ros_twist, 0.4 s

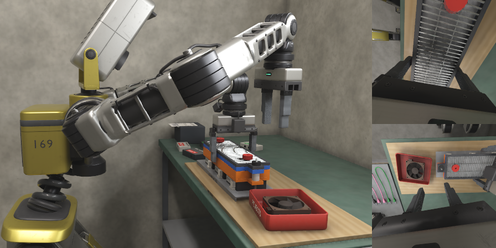R 467 -254 1074, 0 1 -100, -23 97 1, 50. L 434 -68 943, 0 0 -100, 100 2 0, 104. Base. Camera 89 -1013 1195, 21 96 -16, 98 -21 1

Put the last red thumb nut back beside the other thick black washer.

right_twist: {linear: {x: -0.028, y: 0.068, z: -0.059}, angular: {x: 0.00, y: -0.01, z: 0.50}}
right_gripper: {position: 0.050}
left_twist: {linear: {x: 0.001, y: 0.013, z: 0.144}, angular: {x: 0.00, y: 0.00, z: 0.38}}
left_gripper: {position: 0.104}
cmd_vel: {linear: {x: 0.000, y: 0.000}, angular: {z: 0.000}}
